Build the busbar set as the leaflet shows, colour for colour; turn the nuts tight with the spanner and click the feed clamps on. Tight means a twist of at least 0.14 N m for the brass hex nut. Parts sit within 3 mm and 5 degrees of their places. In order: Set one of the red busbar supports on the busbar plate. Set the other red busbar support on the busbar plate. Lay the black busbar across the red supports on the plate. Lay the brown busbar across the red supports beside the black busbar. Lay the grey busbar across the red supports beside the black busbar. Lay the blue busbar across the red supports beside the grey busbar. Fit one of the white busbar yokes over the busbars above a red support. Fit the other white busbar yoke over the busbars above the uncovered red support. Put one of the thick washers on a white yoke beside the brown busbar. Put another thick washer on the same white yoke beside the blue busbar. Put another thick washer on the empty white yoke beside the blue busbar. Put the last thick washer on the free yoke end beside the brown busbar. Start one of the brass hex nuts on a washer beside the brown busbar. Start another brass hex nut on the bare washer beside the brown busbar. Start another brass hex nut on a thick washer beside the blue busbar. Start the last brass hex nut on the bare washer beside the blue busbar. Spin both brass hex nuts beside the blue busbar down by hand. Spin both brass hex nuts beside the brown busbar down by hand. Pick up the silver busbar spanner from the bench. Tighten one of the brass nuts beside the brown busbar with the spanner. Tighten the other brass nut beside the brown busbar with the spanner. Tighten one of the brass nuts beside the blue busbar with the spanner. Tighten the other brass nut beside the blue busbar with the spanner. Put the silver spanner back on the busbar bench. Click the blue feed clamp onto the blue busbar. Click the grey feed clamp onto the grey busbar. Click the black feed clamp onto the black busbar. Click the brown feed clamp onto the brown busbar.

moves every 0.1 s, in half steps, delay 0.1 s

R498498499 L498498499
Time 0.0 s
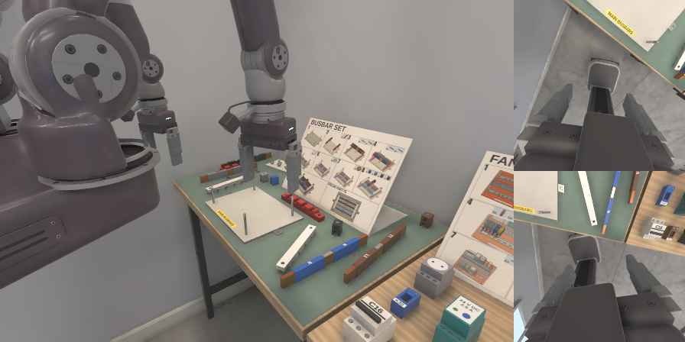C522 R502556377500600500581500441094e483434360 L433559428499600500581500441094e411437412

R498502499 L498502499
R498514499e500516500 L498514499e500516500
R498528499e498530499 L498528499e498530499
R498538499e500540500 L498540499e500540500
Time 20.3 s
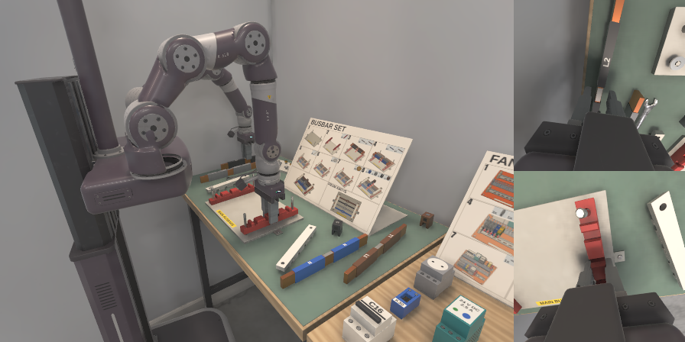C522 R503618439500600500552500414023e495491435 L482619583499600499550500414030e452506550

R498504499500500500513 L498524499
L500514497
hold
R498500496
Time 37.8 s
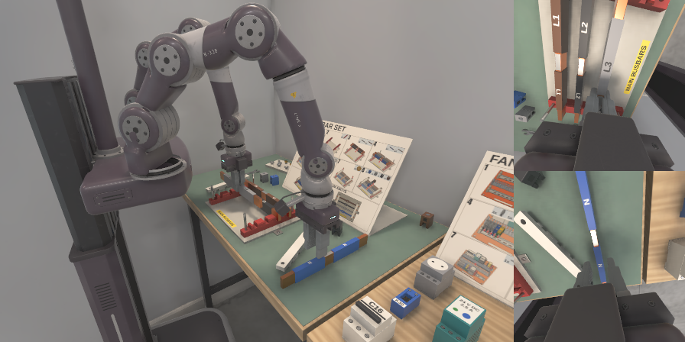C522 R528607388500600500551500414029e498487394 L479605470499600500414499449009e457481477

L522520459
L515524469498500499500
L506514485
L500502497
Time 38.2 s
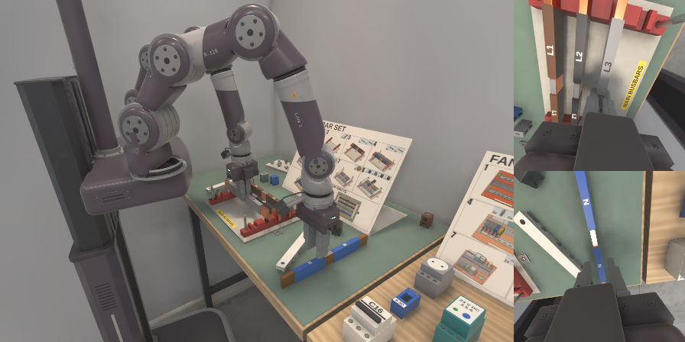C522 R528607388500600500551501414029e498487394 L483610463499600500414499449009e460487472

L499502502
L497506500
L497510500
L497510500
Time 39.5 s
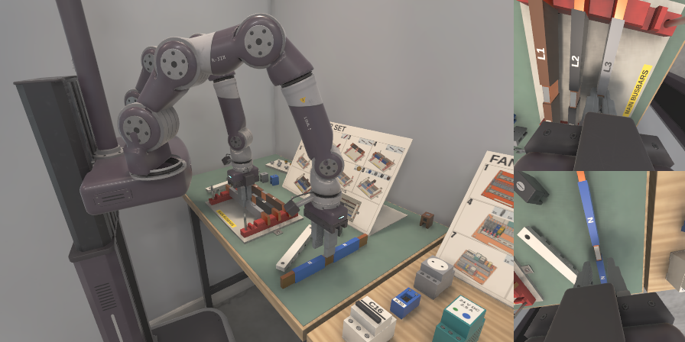C522 R536613394499600500551501414029e504494398 L483615463499600500414499449018e462491471

R504532505
R499530502
R497526500 L499496502
R497514500 L498484503
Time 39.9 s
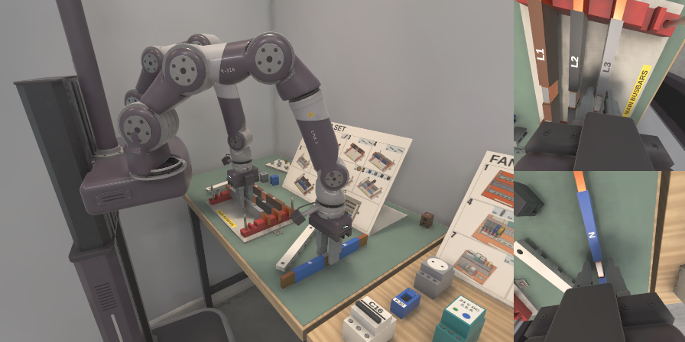C522 R537620394500600500551501414029e506500398 L483615463499600500414499449021e462491471

R497502500498502499470 L496472502
L496464502
R496496502500500500500 L495460504500498500518
L490458517500486500500
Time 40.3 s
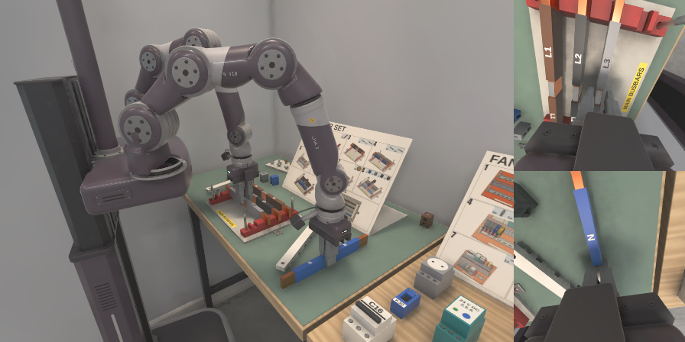C522 R537620394500600500550500414009e507500398 L483609463499600500414499449021e459485473

L484460535500468500500
L475476561500448500500
L467494580500432500500
R497488500 L463502589500424500500
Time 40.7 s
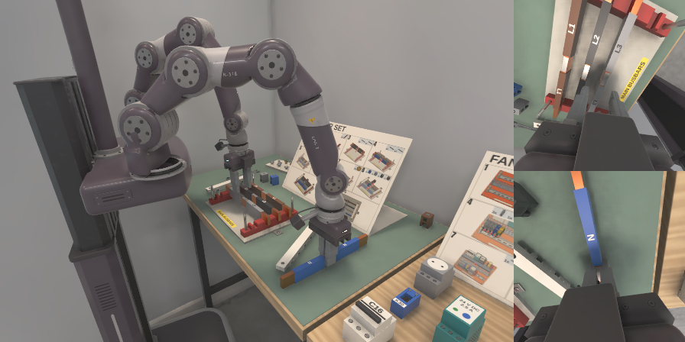C522 R537620394500600500551500414009e507500398 L478602475500600500439499421039e456478481

R496476502500498500500 L463502589500424500500
R487446515500490500500 L462502591502422501500
R469420529500478497500 L460502590502422501500
R448414549498462499500 L459504591500422500500
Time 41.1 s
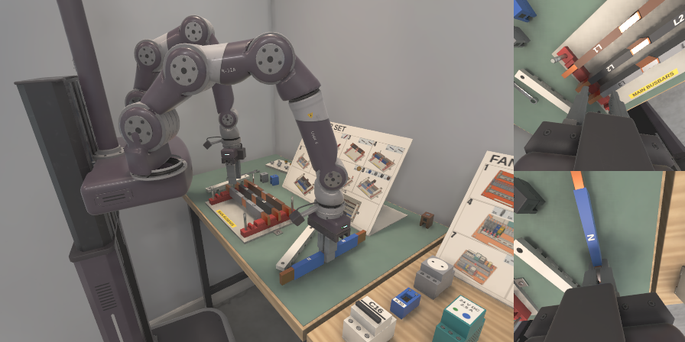C522 R534611397500600500558500418009e502491400 L470603494499600499494499400039e455477495

R432424564499450502500 L460506590500424500500
R426436572502442501500 L464508587502426501500
R426446572502442501500 L467512577502434501500
R422460574499440502500 L475522556503452500500
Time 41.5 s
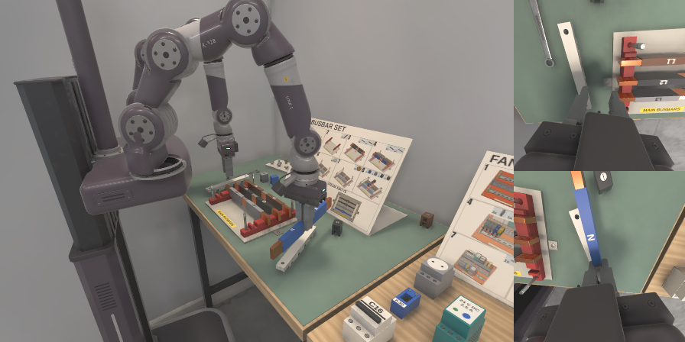C522 R520599410500600500583500445009e490476410 L464604510499600499542499409039e452478510

R419476575499438502500e461464553 L483526534501470498500e501526533
R417488578502436501500e467476555 L488518516e498520516
R415498580502436501500e467488560 L492506504e504508505
R417504578500436500500e465496566 L496500499502500501500e506502502
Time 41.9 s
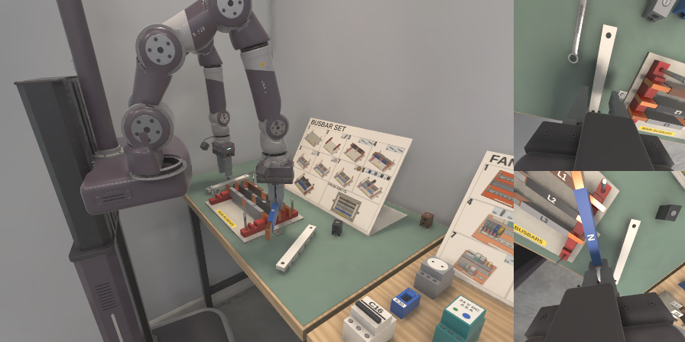C522 R501596429500600500600500496009e482471423 L461608517500600499559500419039e452481514

R417506578500436500500e464500567 Le504502501
R422510574502440501500
R426516568500444503500
R445522549500460500500e474526553
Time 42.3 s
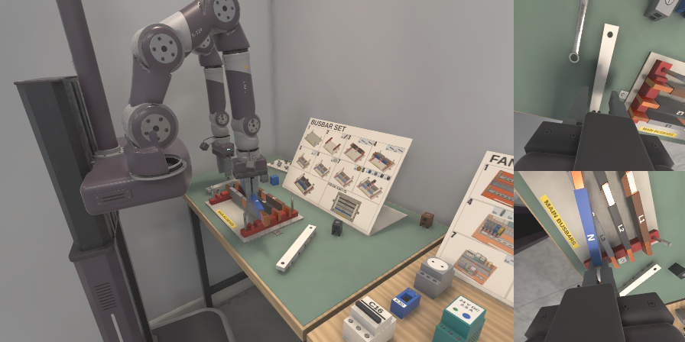C522 R484599445500600499591501541009e475473438 L461608517499600500559500419039e453481514

R466524530500476500500e481522533
R483512513500488500500e491518516
R494500501e496500505
Re499496502
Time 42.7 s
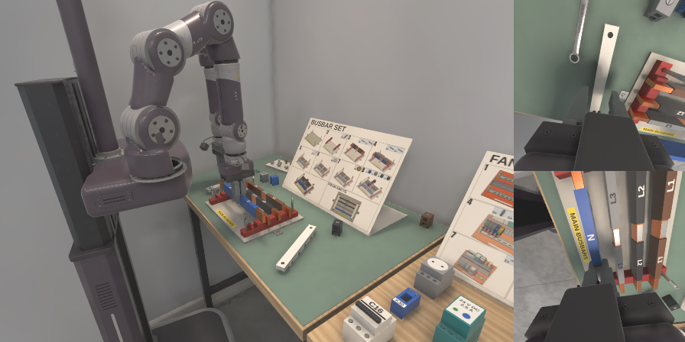C522 R480603449500600499586501551009e473477442 L461608517499600500559500419039e453481514

hold
hold
hold
hold
R498496499
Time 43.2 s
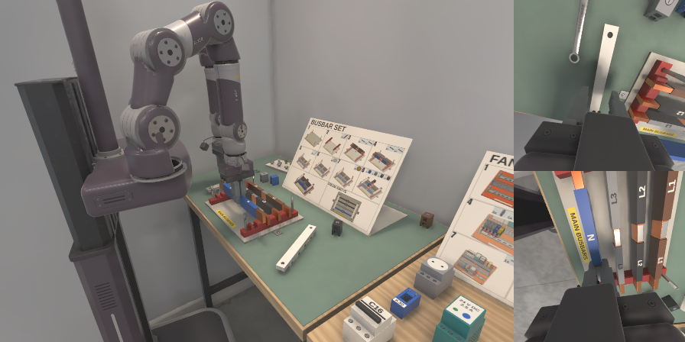C522 R480603449500600499586501551009e473477442 L461608517499600500559500419039e453481514

hold
hold
hold
R487502518
R473512537
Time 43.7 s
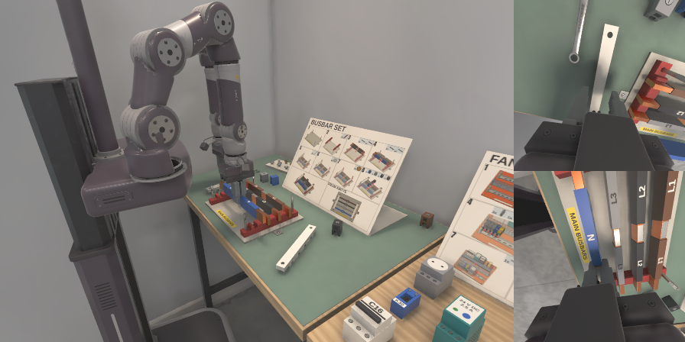C522 R479604449500600500586501551009e472478444 L461608517499600500559500419039e453481514

R473520537
R479524529
R488516513
R496504502
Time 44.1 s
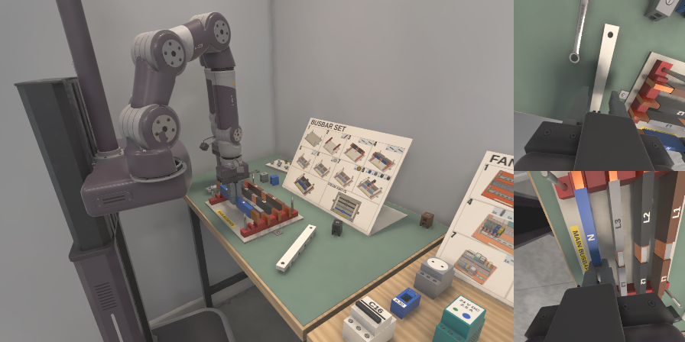C522 R475609457500600499586501551009e470483451 L461608517499600500559500419039e453481514

R498502496
R497506498
R498510499e489514487
R498510499e489518485 L498500499e502500501
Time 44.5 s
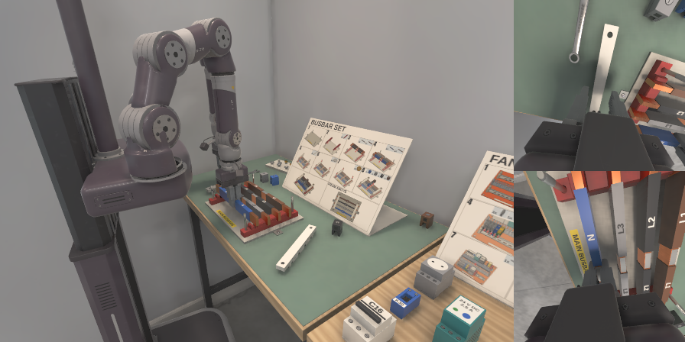C522 R475612457499600499586501551009e470486450 L461608517499600500559500419039e453481514

hold
hold
R498494499
hold
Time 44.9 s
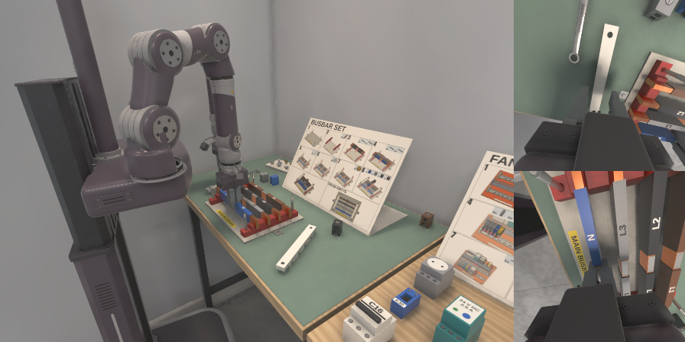C522 R475613457500600499586501551009e469487449 L461608517499600500559500419039e453481514

hold
R498498499 L484496488
R498502499 L469494478
L468498477e494496488
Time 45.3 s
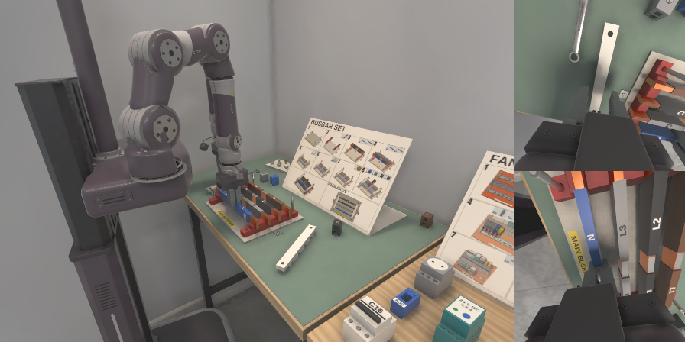C522 R475614457500600499586501551009e469488450 L459608515499600500559500419039e452480512

R498498499501500498512 L472502480e506502495
R498500499 L485502489e507502500
L495500496e503502500
Le500500500
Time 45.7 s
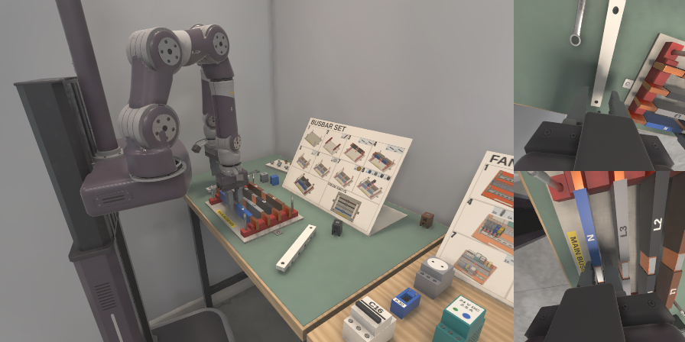C522 R475614457500600500586500551021e468488449 L454608512499600500559500419039e453481512

hold
hold
R498496499
R498486499
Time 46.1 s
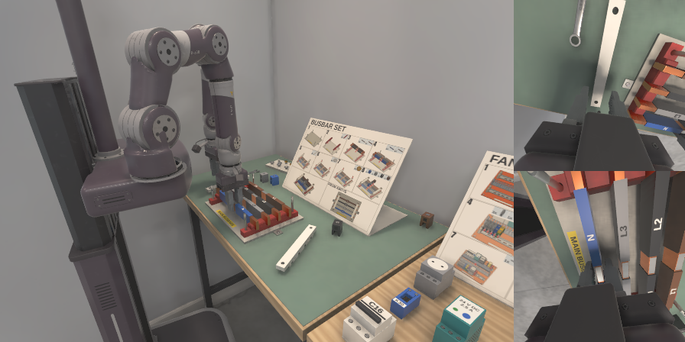C522 R475614457500600500586500551021e468488449 L454608512499600500559500419039e453481512

R500472497
R500464497
R499460494500502500518
R510454480500512500500
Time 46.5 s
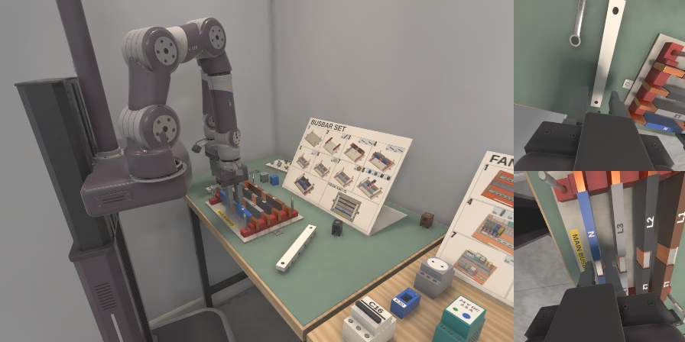C522 R475608457500600500586500551021e466481445 L454608512499600500559500419039e453481512

R526450460500522500500
R544458433499536502500
R558472413499548502500e524478429
R564484405500552500500e529488429
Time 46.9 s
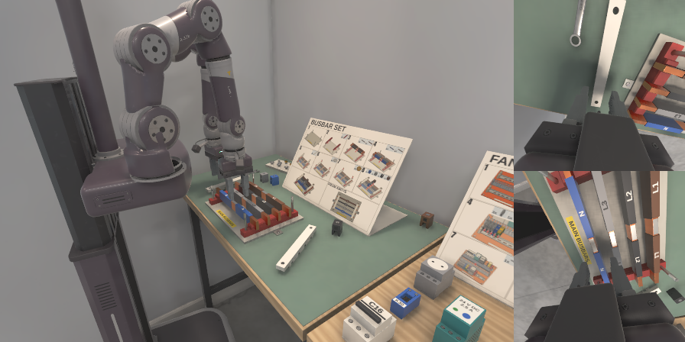C522 R484598444500600501596500527039e469474432 L454608512499600500559500419039e453481512

R562490404498552499500e532494435
R563496402498554499500e536500440
R562506404497554500500e539510442
R561516406496552499500e544522443
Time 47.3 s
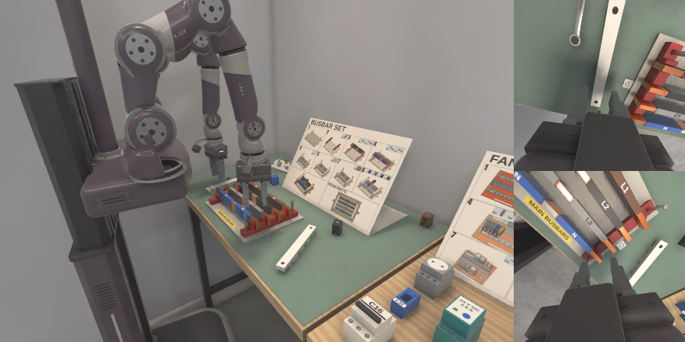C522 R496597426499600502600501492039e477474417 L454608512499600500559500419039e452481512

R562524407497552498500e545528444
R558526409498550499500e543532444 Le500500500
R553528417498544499500
R538530441497532498500
